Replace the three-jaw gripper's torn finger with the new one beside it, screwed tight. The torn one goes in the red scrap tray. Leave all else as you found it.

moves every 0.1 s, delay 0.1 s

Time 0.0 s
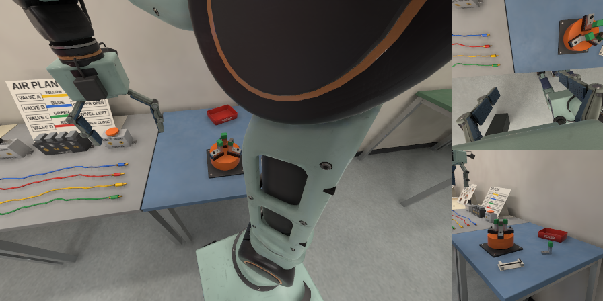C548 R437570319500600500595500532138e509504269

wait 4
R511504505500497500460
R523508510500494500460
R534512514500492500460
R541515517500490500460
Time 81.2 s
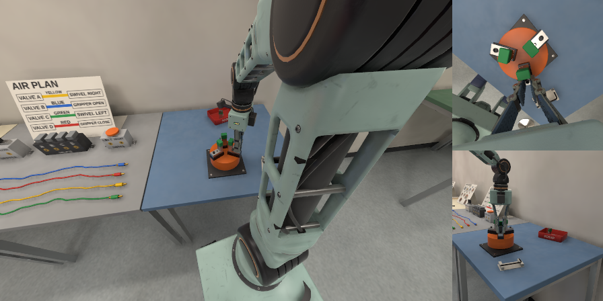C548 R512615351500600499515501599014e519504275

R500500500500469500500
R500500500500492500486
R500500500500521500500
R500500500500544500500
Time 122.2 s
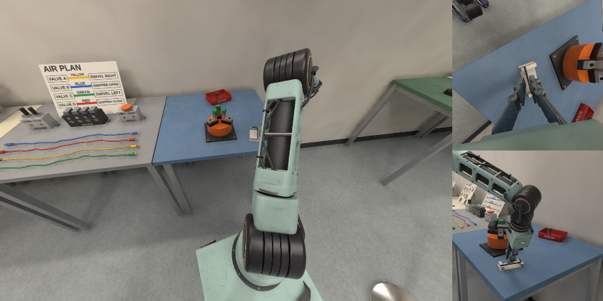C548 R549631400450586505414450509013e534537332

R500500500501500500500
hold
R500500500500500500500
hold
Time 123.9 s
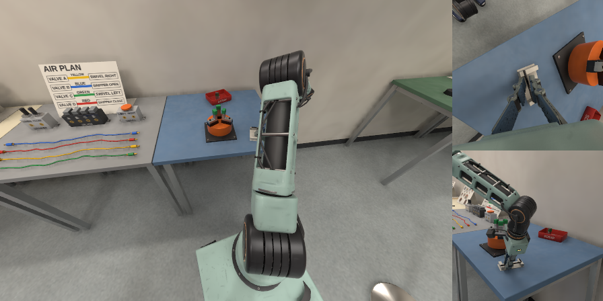C548 R544639400450586506414450511013e531539333

hold
hold
hold
hold
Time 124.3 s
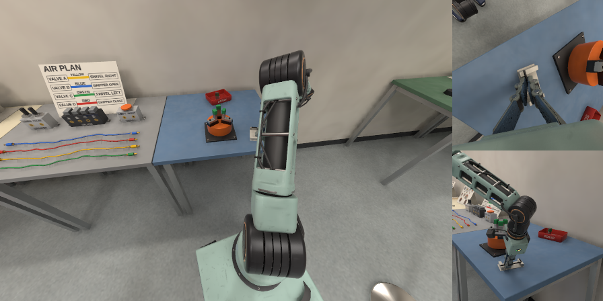C548 R544639400450586506414450511004e531538333

hold
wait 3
R500487500500499499500
R499474500501497497500
R496467500503491492500
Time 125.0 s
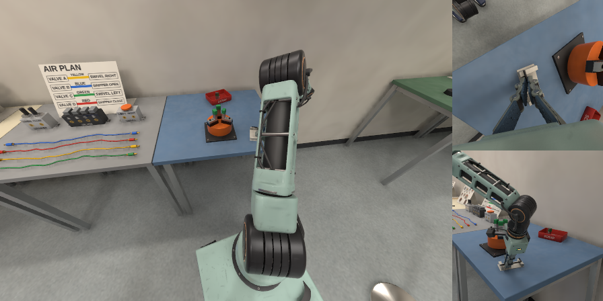C548 R544635400451587506414451510004e530536331

R493467501504486487500
R491471502505483484500
R491480501505482483500
R491484501505482483500
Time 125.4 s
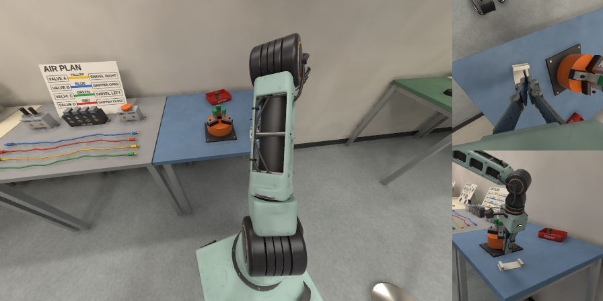C548 R542623400465594504406466491004e523530326

R491485501506482483500
R492486502506483483500
R491485502506483484500
R491485502506483484500
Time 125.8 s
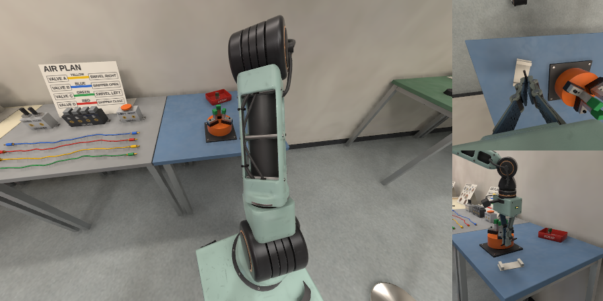C548 R538616401489599506407492464004e512523319

R492485501507482484500
R491485502508482484500
R491484502508483484500
R491484502508483486500
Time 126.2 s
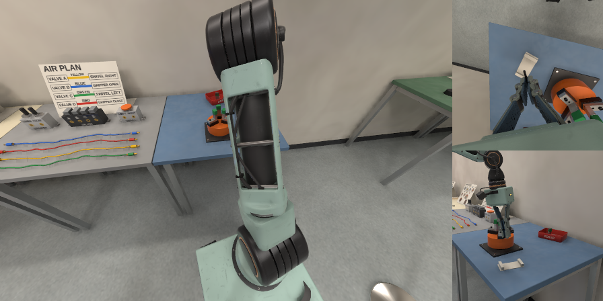C548 R534609402513597518424522438004e503516305

R491485502510482487500
R492487502512483489500
R491488502513484491500
R491491502513484492500
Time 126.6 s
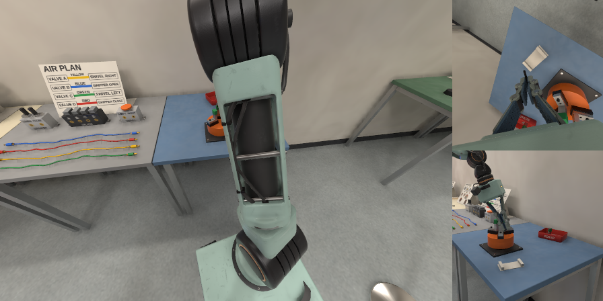C548 R530603403523589539449545427004e504510292

R492493502513484494500
R491495502514484495500
R492496502514485496500
R491497502514485496500
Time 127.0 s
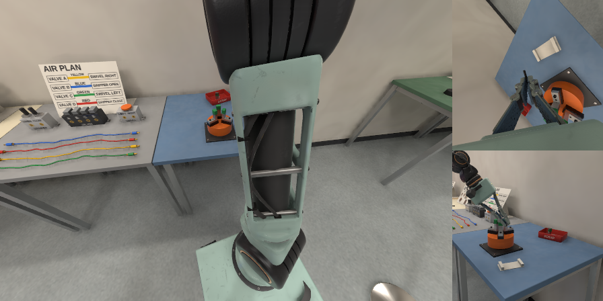C548 R527600403520578559470562428004e507506283

R491498502514485496500
R491499502514484497500
R491501502513485497500
R493506502512487497500
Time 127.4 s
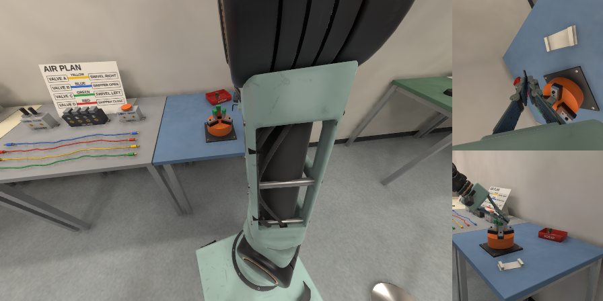C548 R522599404506561579492579440004e509505279

R494511501509490498500e491505515
R496516501506493499500e490506518
R498516500503497500500e488507517
R499511500
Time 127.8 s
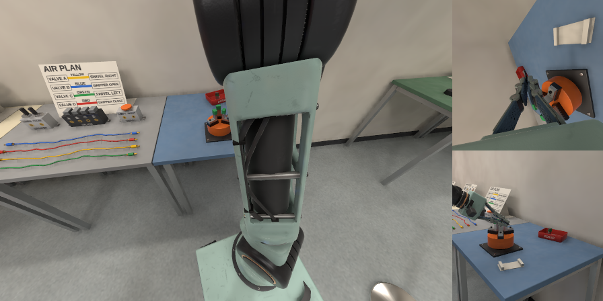C548 R520605405496551586501586449004e504508285

hold
hold
hold
R500500500500499500500
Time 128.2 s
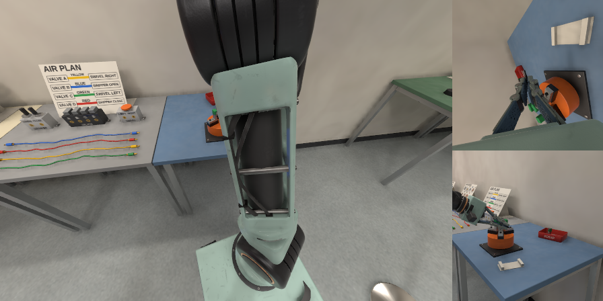C548 R520606405496550586501586450004e503508286

hold
R500500500500500500500
hold
hold
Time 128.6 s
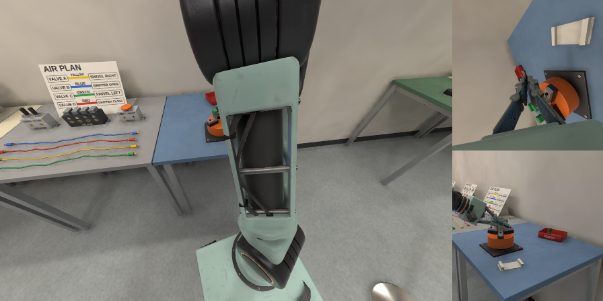C548 R520606405496550586502586450004e503508286

hold
R500501500
R499503500501500500500
R499504499502500500500
R499505499
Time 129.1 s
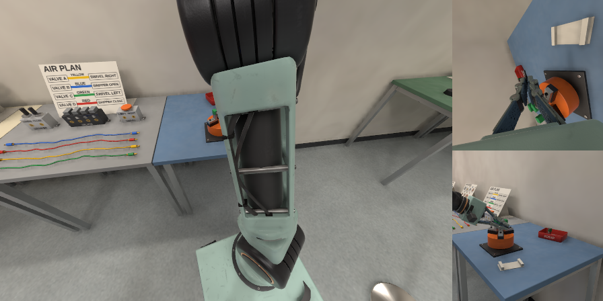C548 R520607405496550587502587450004e502508287

R500504500501500500500
R500504500
R499504500
R499503500
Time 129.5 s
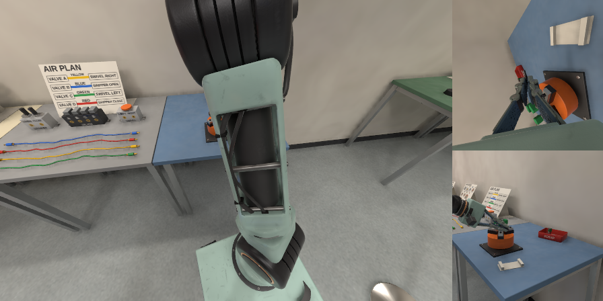C548 R520609404496548587502588452004e500509289

R500503500
R500504500
R500500500
hold
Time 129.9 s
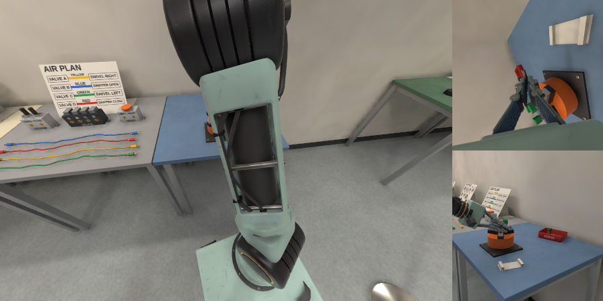C548 R519610405495548588501588452004e499510290

hold
hold
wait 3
R501500501
hold
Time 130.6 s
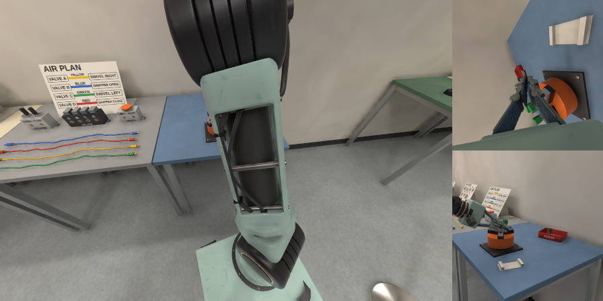C548 R519609405496548587502588452004e500510290

R501501502
hold
hold
R500500501
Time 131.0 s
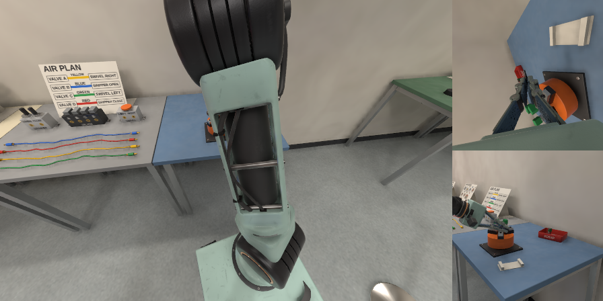C548 R520610405496548587502588452004e500510290

hold
R500501500
R500501500
R500502500
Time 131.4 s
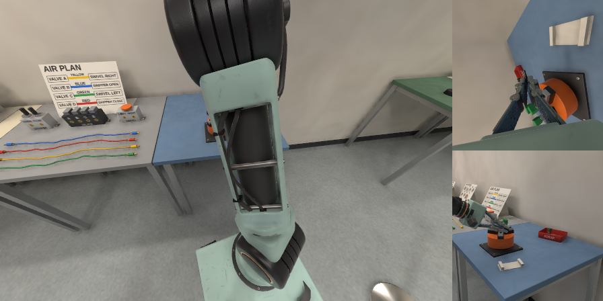C548 R520610405496548587502588452004e499510291

hold
hold
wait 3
R500501499500503499500
R499501497500507500500
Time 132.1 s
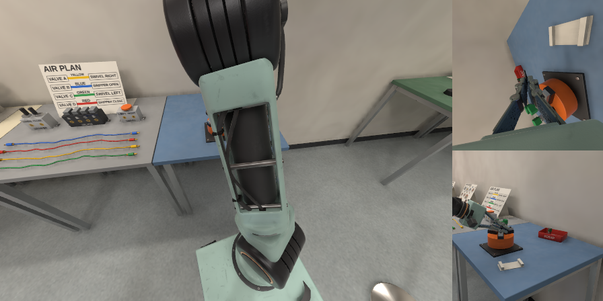C548 R520610405496548587502588452004e499510291

R499501496500509500500
R499501495500510500500
R498501495500509500500
R498501495500508500500
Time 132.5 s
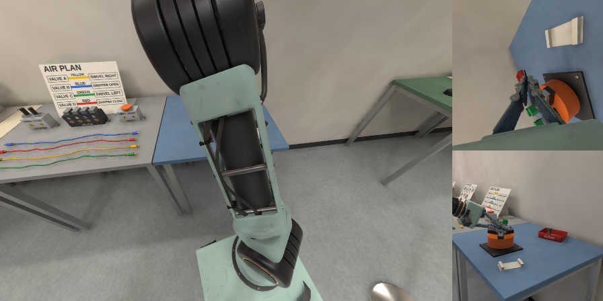C548 R519610403509548587495588452004e490512287

R498502495499508500500
R498502494499508500500
R498502494499508500500
R497502493499509500500
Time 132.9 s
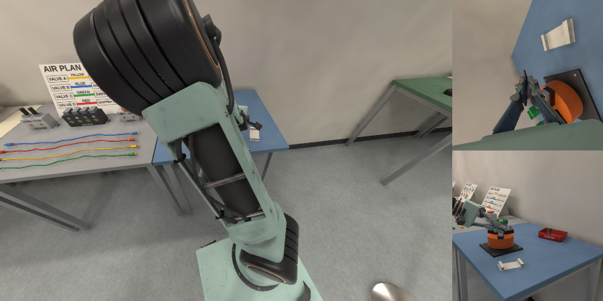C548 R519610401519548586490588453004e483514284

R497502493499509500500
R496502493499509500500
R496502493499508500500
R495502493499509500500
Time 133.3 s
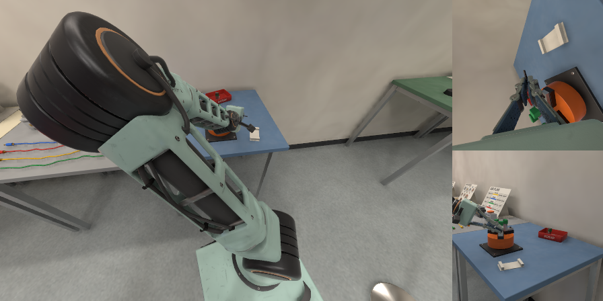C548 R518610399531548582483588455004e468522279

R495502493499509501500
R495502493499508500500
R494503493500508500500
R494503493500509500500
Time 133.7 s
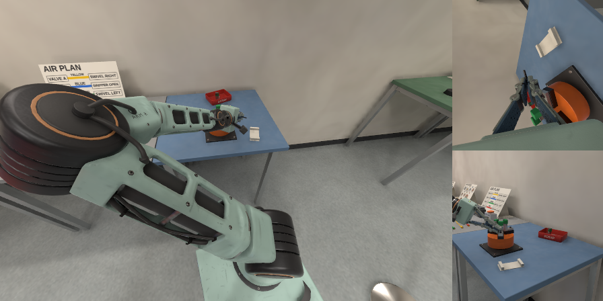C548 R517610397542548577476588458004e454534274

R494503493499509500500
R493503493499508501500
R493503493499508501500
R493503493499508500500
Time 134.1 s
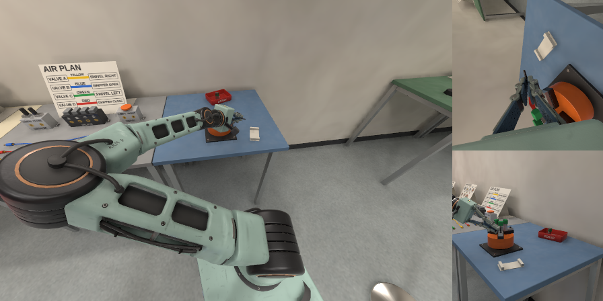C548 R515610396553548570470588463004e442550270

R492503493499508500500
R492503493499508500500
R492503493499508501500
R491503493499509501500
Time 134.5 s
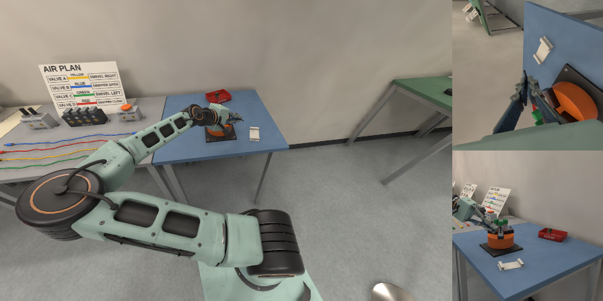C548 R513610394562547562466588467004e436565270

R491503493499509500500
R491503494499508500500
R491503494498508501500
R490503494498509501500
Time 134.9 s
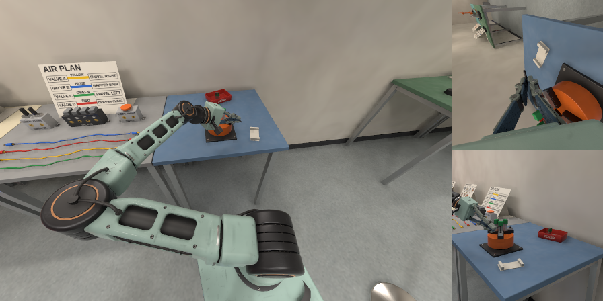C548 R511610393571547553461588473004e433575273

R490503494499508501500
R490503494499508500500
R489503494498509500500
R489503494498508501500
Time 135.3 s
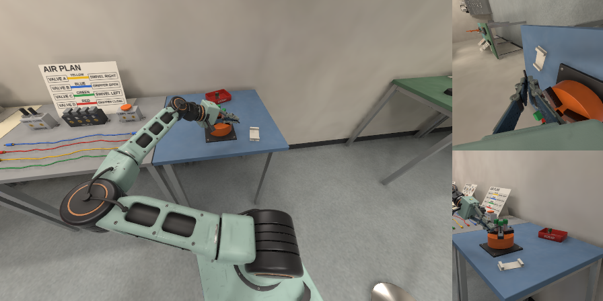C548 R509610392578547541457588480004e433583279

R491503495499505501500
hold
hold
R497502498499497501500
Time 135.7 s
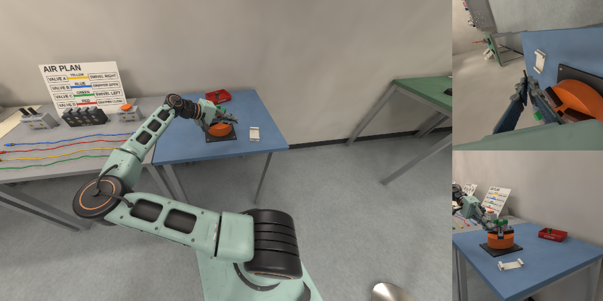C548 R508610392581547536456588483004e433584281

R499501499500495500500
R501501501500495500500
R502500502500496500500
R501499502
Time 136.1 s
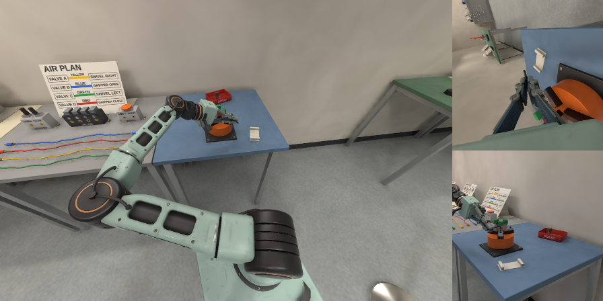C548 R509610392579547540457588481004e433583279

R500498502
R500495501
R500491501
R500483501
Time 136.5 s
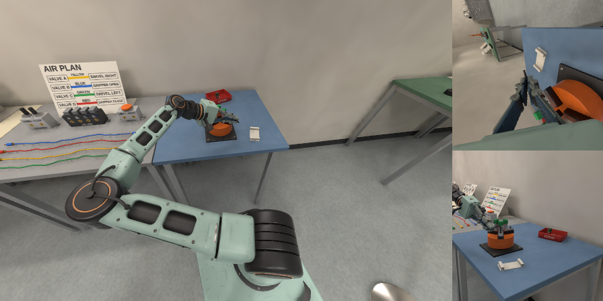C548 R509608393578547541457588480004e433581278

R501474500
R502463500499500503500
R503459500497501506500
R505470500495502510500
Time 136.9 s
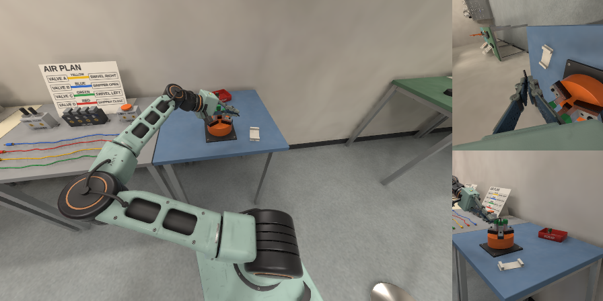C548 R510595393576550541454586479004e436570280

R507486501494503513500
R508497502493503515500
R507500502492503516500
R507501501493503516500
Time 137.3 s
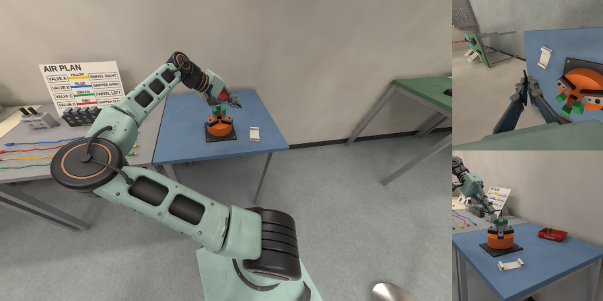C548 R512590393568566533439575474004e442557286

R507502501493503516500
R507503501493502516500
R508505502493503517500
R509507501493504517500
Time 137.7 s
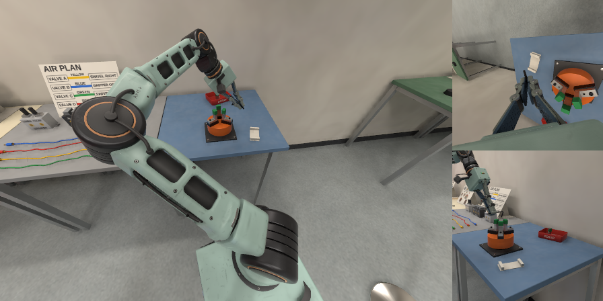C548 R515591393551583522422555470004e453544295

R510510502494504517500
R515515503495506517500
R521521504495509516500
R526529505496511516500
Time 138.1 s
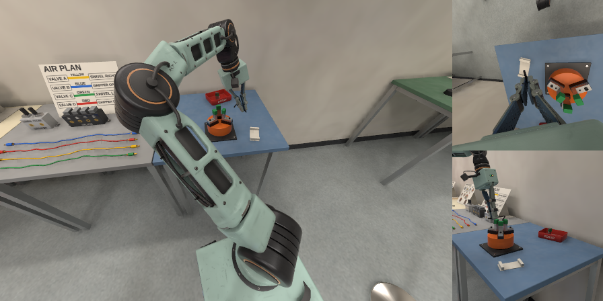C548 R520595394529595510409531472004e466536306

R529533506497512517500
R529534506498513517500e535507535
R527531506498512517500e535509532
R522527505499509517500
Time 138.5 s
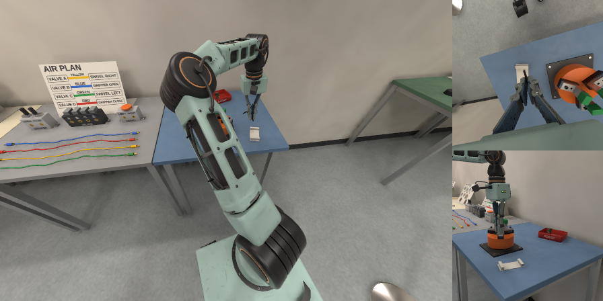C548 R532609397505600501401505489004e481538321

R520523504501508517500
R517520504501508517500
R515517503501507517500
R514517503501506517500
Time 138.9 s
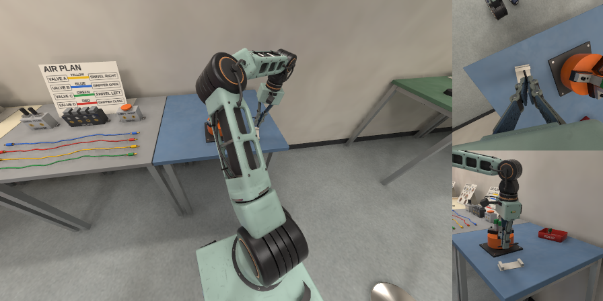C548 R541620399479598502402479502004e498541332

R513517503501506517500
R510520503501505514500
R507523502501503510500
R504522501500501505500
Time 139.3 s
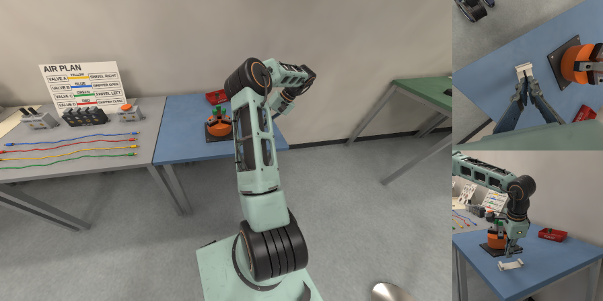C548 R546629400454589506412454511004e516547339

R502518500500501502500
R501509500e499506503
hold
R500500500
